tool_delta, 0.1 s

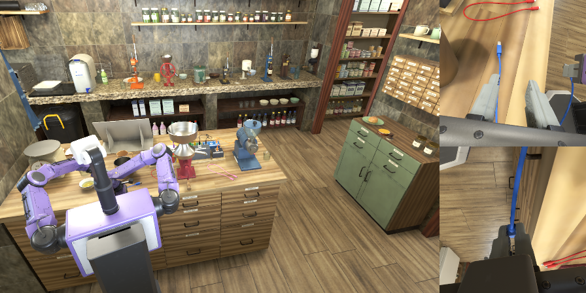R -522 1087 1112, 38 91 16, -38 0 92, 11. L -659 999 1223, 71 67 22, 31 -2 -95, 38. Base. Camera 1128, 1 53 85, 100 -1 0

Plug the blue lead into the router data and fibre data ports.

R500500500500500500489 L509483559514515491500
